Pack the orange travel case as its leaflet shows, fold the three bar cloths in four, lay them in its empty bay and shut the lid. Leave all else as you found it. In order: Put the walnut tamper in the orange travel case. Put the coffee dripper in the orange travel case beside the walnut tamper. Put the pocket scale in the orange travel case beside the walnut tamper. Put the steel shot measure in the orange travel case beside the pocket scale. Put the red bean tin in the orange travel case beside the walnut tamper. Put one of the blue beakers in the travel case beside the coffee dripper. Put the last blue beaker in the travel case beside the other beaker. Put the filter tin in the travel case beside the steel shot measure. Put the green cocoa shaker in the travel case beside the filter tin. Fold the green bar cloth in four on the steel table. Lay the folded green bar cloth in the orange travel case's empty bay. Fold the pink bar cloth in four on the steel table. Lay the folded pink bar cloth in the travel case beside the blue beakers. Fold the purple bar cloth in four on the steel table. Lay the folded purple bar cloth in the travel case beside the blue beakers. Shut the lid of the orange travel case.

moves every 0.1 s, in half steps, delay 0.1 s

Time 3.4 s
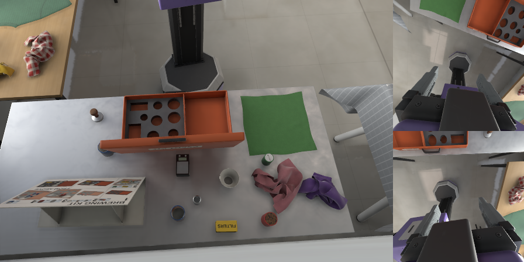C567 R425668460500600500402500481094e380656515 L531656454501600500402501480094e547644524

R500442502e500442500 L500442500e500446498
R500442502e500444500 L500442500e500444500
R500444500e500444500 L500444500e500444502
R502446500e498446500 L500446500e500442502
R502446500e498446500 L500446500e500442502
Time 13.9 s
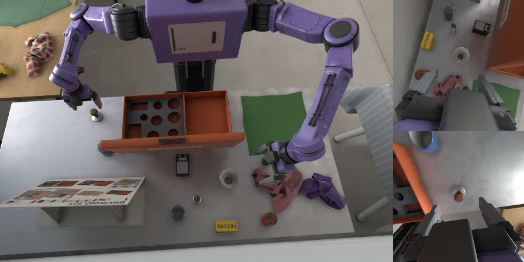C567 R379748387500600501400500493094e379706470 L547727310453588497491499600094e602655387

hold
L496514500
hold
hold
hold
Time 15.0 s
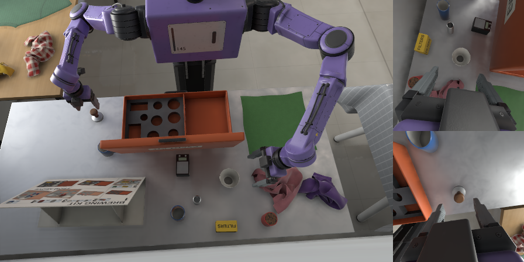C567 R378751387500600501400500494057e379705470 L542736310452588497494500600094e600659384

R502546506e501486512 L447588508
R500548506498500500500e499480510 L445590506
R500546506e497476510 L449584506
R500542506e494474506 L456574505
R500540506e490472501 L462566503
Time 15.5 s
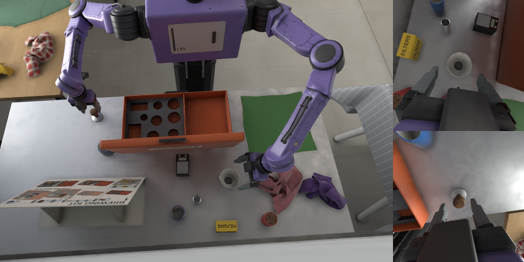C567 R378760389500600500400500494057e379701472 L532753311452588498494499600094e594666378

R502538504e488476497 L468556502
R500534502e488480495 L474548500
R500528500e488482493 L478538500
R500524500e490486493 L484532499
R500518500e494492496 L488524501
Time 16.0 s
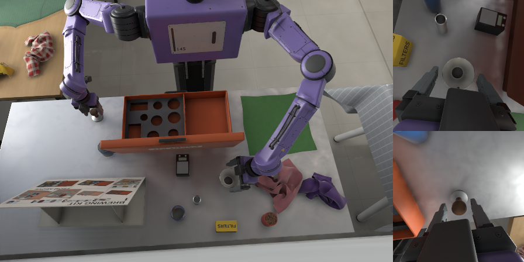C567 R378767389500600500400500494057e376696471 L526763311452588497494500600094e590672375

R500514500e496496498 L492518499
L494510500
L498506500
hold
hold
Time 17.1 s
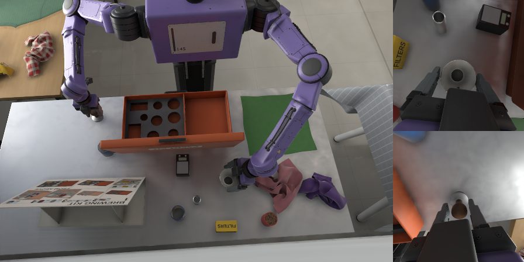C567 R378769389500600500400500494047e375696471 L525766311452588497494500600084e588673374

L500498500500500500495
R500500500500500500495 L500498500500500500495
hold
R500500500500500500495
L500498500500500500495
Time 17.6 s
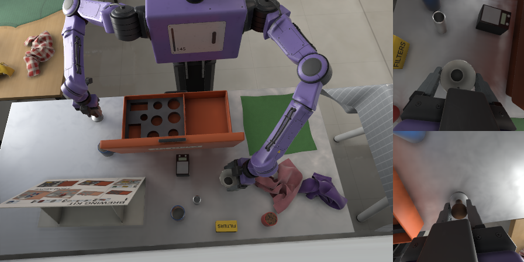C567 R378769389500600500400500494033e375696471 L525766311453588497494500600080e588673374

R500500502500500500495
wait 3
L500500502
hold
hold
R500500502
hold
hold
R500490502 L504490498
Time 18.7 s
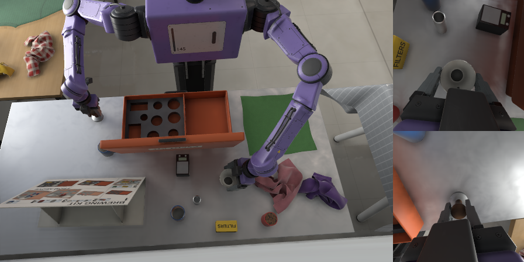C567 R378769389500600500400500494033e376696471 L525766311453588497494500600080e588673374

R502478500 L506480498
R502460496 L514464495
R505448490 L522454496
R509434483e489486489 L533442494
R514428473 L542436495
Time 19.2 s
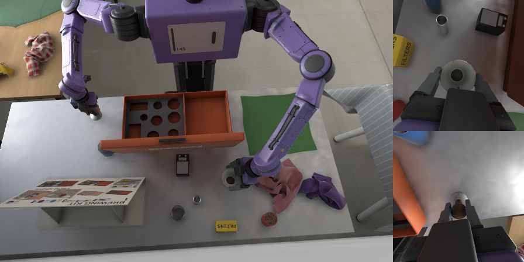C567 R379762388500600500400500494033e375693471 L528759310453588497494500600080e591670375

R521426461 L552432496
R528434454 L560434497
R538446447 L564440501
R548458444 L568446505
R559470442 L571452511e547486538
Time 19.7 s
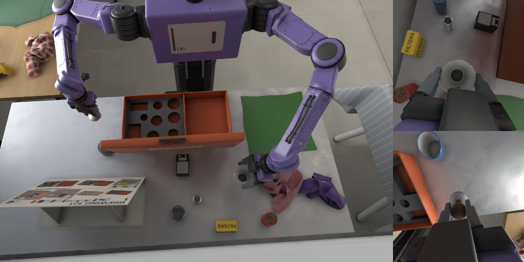C567 R385749379500600500400500494033e368689461 L540746310453588497494500600080e598663381

R565480441 L573458520
R571488443 L574464528
R575494444 L576468534
R578496448 L569476543500498500500
R580498450 L556480550500494500500
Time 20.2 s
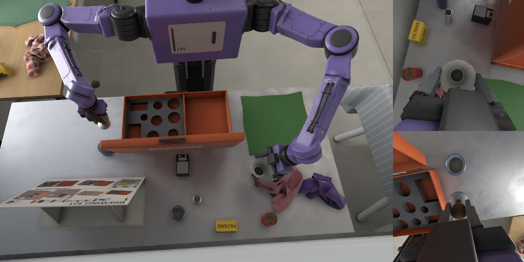C567 R399747367500600500400500494033e362684442 L555739316453588497493500600080e608660391

R583498458 L540486559500490500500
R585498466 L527490568500488500500
R588500477 L512492575500484500500
R591500485 L502496582500482500500
R595500493 L493498586502480500500
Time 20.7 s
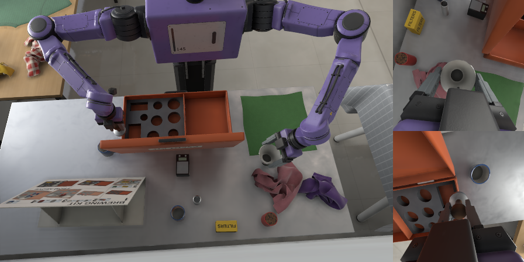C567 R417747360500600500400500494033e361679422 L560737329453588492484501599080e618658405

R594500499 L491498590502478500500e542514581
R596502501 L489498589502478500500
R594502503 L491498588500478502500
R588506503 L490500579500482502500
R576512504 L491500567500484502500
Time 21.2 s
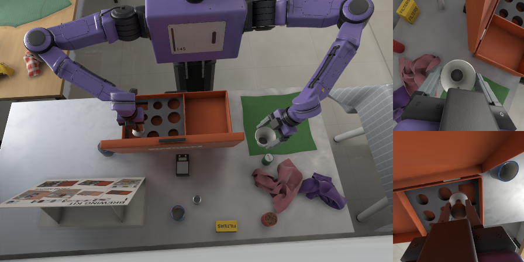C567 R436748361500600500400500494033e367674403 L558737347455588485469500595080e626663423

R560522503 L492500554500488500500
R544532501 L495500540502490500500
R526536500 L496498524
R514536501
R506530500
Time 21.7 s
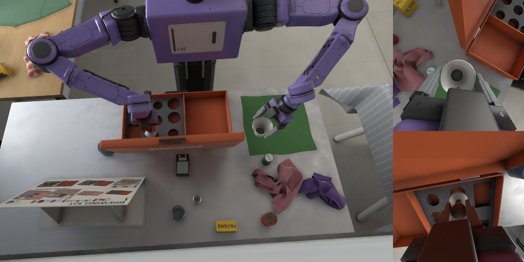C567 R445754361500600500400500494033e372674393 L557737355456588482463500593080e629671432

R502524500
R500514500
hold
hold
hold
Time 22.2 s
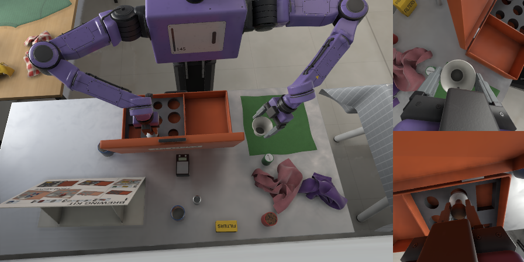C567 R446758361500600500400500494033e373675392 L557737355456588483463500593080e629671432

hold
R500502500
R500506500
R500510500
R500512502
R500512502
R500512502
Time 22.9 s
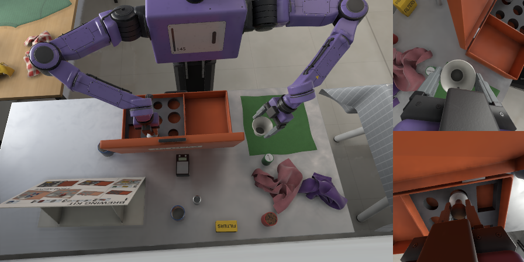C567 R446760361500600500400500494033e373675391 L557737355456588483463500593080e629671432

R500512500
R500512500
R500512500
R500512500
R500512500
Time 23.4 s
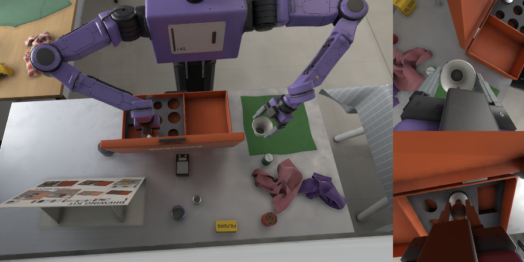C567 R446763361500600500400500494033e373676390 L557737355456588483463500593080e629671432

R500512500
R500512502
R500512502
R500512502
R500512500
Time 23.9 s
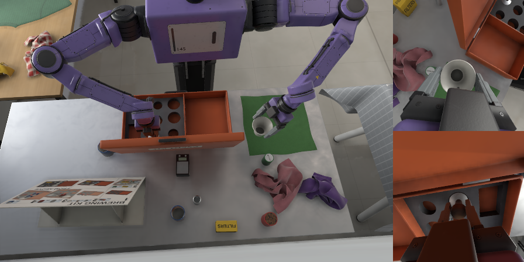C567 R446766361500600500400500494033e374677389 L557737355456588483463500593080e629671432

R500512500
R500512500
R500512500
R500498500
R500498502
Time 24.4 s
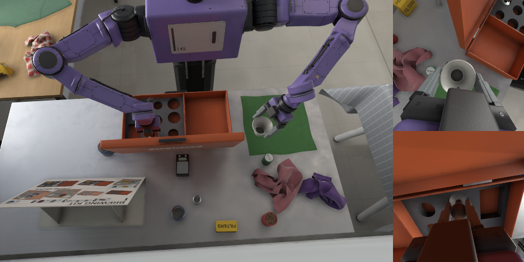C567 R446767361500600500400500494033e374677389 L557737355456588482463500593080e629671432

hold
hold
hold
hold
R500500500500500500517
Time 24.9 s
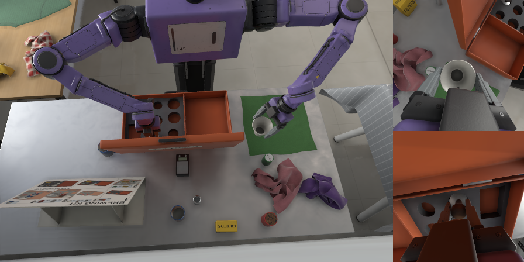C567 R446767361500600500400500494033e374677389 L557737355456588483463500593080e629671432

hold
hold
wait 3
R500486500500500500508
R500472500500500500515
R500450500
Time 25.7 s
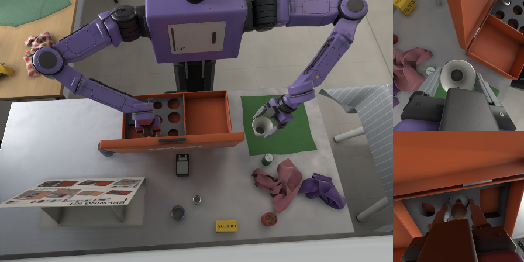C567 R446766361500600500400500494066e374677389 L557737355456588483463500593080e629671432

R498432500 L498498502
R494412500 L492500505500502500500
R488398499500500502504 L479502508500506500500
R480390498e477476542 L465504515500510500500
R472388496 L450506520500512500500
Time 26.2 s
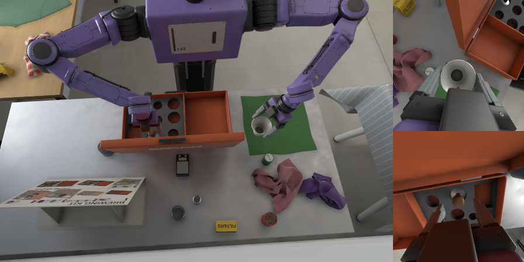C567 R445750361500600499400500494069e371671395 L555737356455588483464500593080e628669430

R464388493 L436508527500516500500
R461388491 L423512532500518500500e478454444
R461388491 L415510532500518500500e471454434
R465386487 L411510531500516502500
R471384486 L410508525
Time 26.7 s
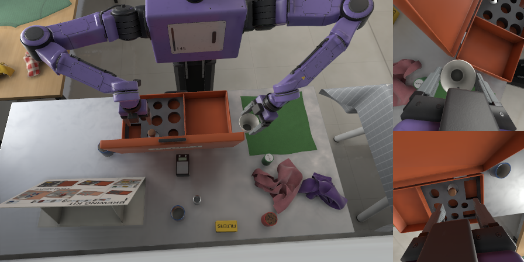C567 R438727359500600499400500494069e366668405 L541740361454588489475500597080e623659418

R477382484 L408508523500506502500
R483382483502500500500 L408506517500500502500
R487384483 L407502513500496500500
R491394483 L405502509500492502500e414448417
R493408485 L403500507500490502500e406450423
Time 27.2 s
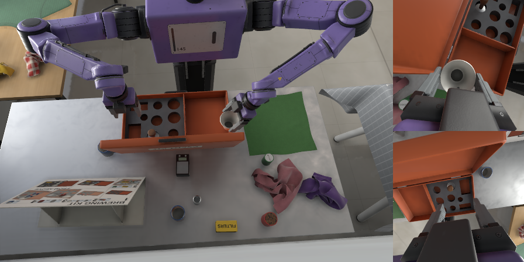C567 R434703356500600500400500494069e368661405 L523741364454588489477500597080e610647400

R495428488 L403502507500488502500e399456428
R497446492 L405500507500488502500
R498468496 L405502507500484500500
L405502505500480500500
L406504503500476502500e406500449
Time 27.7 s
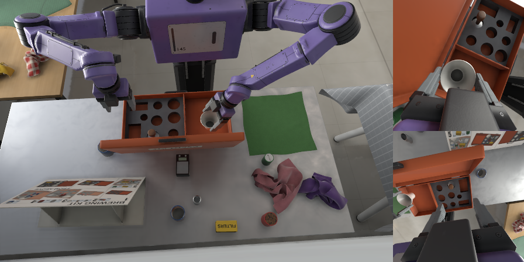C567 R433691354500600500400500494069e369656404 L504742365455588485468500595080e588639386

R500498500 L406504499500470502500e415516451
L408504497500466502500e417526454
L408506495500462502500
L410506495500460502500
L412508495500462502500
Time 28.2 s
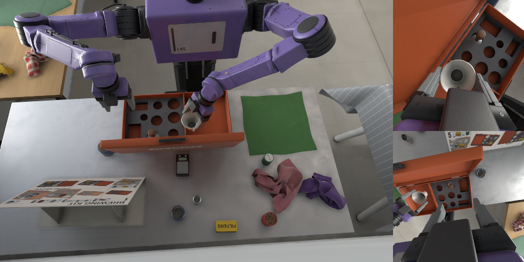C567 R433690354500600500400500494069e369656404 L485744365460588476448500586080e570643377

L422514496500466502500
L432520497500472502500
L448528496500478502500
L460532495498484500500
L474534496
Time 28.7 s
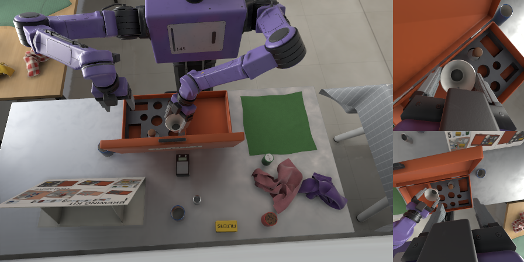C567 R433690354500600500400500494069e369656404 L470748364465588468431499573080e553647373

L484534497
L490528497
L494522498
hold
hold
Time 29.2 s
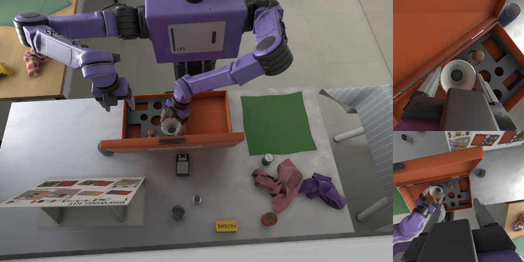C567 R433690354500600500400500494069e369656404 L467754363466588466429500571080e549652371

hold
hold
L504502502
L506504502
L508508503
L506510500
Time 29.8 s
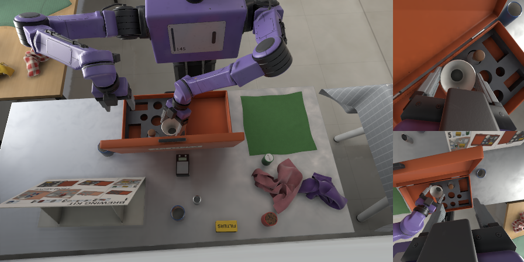C567 R433690354500600500400500494069e369656404 L468755363466588466430500571080e549652371

L504512500
L502512500
L500510500
L500510500
L500510500
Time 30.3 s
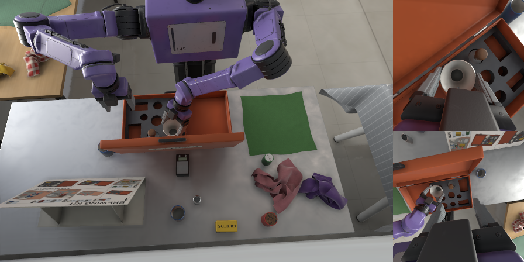C567 R433690354500600500400500494069e369656404 L468758363466588466429500571080e549654371

L500512502
L500514502
L502514500
L502514500
L502514500
